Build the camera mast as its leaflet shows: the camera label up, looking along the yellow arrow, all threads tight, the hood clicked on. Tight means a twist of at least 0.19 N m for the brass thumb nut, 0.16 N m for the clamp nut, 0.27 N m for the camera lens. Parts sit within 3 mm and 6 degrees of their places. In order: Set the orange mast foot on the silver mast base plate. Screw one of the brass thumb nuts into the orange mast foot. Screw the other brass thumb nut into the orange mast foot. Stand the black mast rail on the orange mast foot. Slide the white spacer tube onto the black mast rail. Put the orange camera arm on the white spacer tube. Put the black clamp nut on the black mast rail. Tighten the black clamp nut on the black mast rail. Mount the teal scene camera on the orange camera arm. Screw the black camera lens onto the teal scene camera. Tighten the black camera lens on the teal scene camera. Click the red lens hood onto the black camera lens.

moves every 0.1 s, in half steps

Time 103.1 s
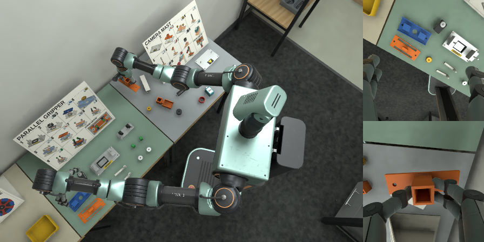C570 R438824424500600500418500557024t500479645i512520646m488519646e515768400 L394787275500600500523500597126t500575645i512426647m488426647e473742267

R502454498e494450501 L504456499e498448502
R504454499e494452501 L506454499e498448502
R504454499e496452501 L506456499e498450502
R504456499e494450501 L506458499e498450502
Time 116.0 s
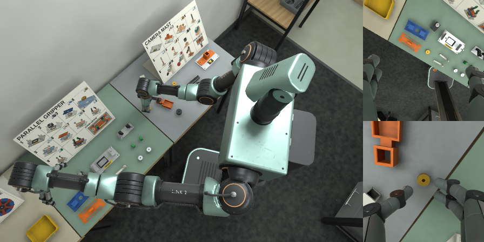C570 R467841393500600500483500401031t500475645i512524647m488524647e543762379 L394754275500600500523500597126t500575645i512426647m488426647e473708267

R504500503
hold
hold
hold
R502510500
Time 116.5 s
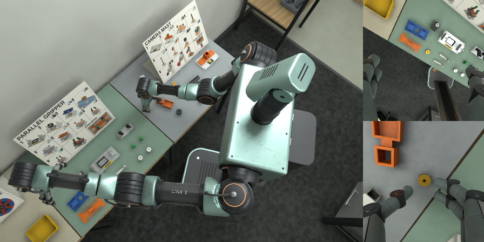C570 R467841394500600500483500401031t500475645i512524647m488524647e543762379 L394754275500600500523500597126t500575645i512426647m488426647e473708267

R502524498
R504538499
R502544498
R502530500
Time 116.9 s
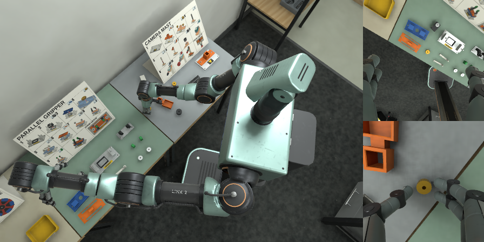C570 R467849393500600500483500401031t500475645i512524647m488524647e540761380 L394754275500600500523500597126t500575645i512426647m488426647e473708267

R502516500
R502506500
hold
hold
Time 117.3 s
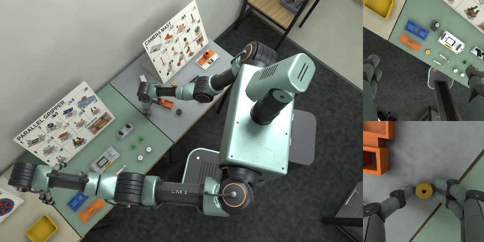C570 R467851393500600500483500401031t500475645i512524647m488524647e539760380 L394754275500600500523500597126t500575645i512426647m488426647e473708267

Rt500503500i500496500m500496500
Rt500504500i500495500m500495500
Rt500504500i500495500m500495500
Rt500504500i500495500m500495500
Rt500504500i500495500m500495500
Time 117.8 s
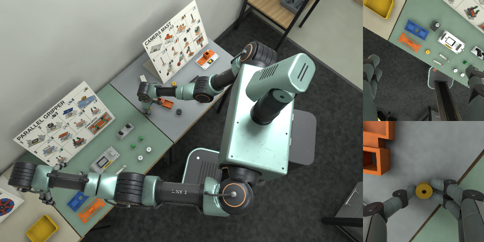C570 R467851394500600500483500401022t500480645i512518647m488518647e539760380 L394754275500600500523500597126t500575645i512426647m488426647e473708267

Rt500504500i500495500m500495500
Rt500499500i500498500m500495500
Rt500505498i500495498m500496498
Rt500517493i500487495m500488495
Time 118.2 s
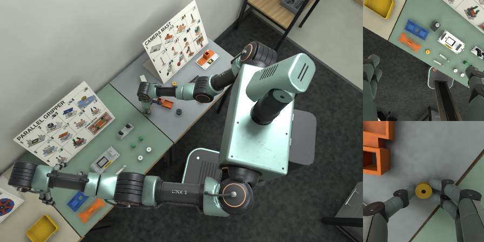C570 R467851393500600500483500401018t500480645i512516647m488515647e539760380 L394754275500600500523500597126t500575645i512426647m488426647e473708267

Rt500526487i500481491m500482491
Rt500520491i500485494m500486494
Ri500484493m500486494
Ri500483493
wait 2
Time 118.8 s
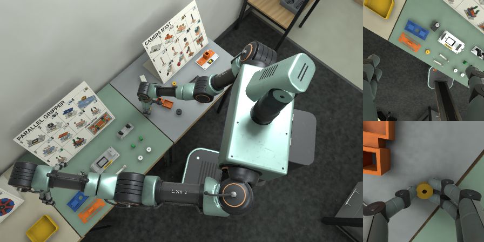C570 R467851394500600500483500401014t500483644i512515646m488514646e539760380 L394754275500600500523500597126t500575645i512426647m488426647e473708267

R502482500
R504464501
R512446509500504500500
R526438522500512500500
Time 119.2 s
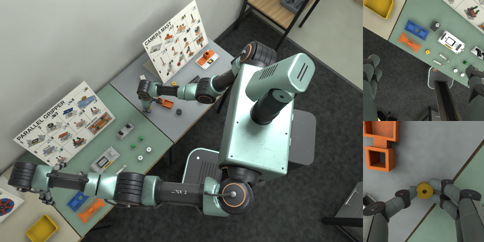C570 R468845394500600500482500402014t500483644i512515646m488514646e543762380 L394754275500600500523500597126t500575645i512426647m488426647e473708267

R546448544500522500500t500520491i500482492m500485494
R563466560500530500500t500523489i500480491m500483492
R573476571500536500500t500525488i500478490m500481492
R576482575500538500500t500526487i500477489m500480491
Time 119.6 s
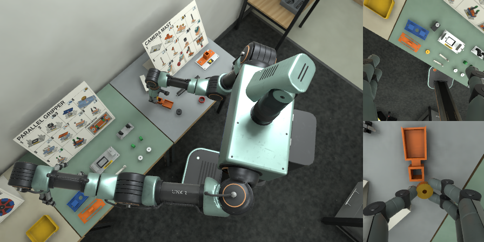C570 R480836407499600500461500408013t500484644i512515646m488514646e557766387 L394754275500600500523500597126t500575645i512426647m488426647e473708267

R574486575500538500500
R576488575498538498500
R576490575498538500500
R576490575500538500500
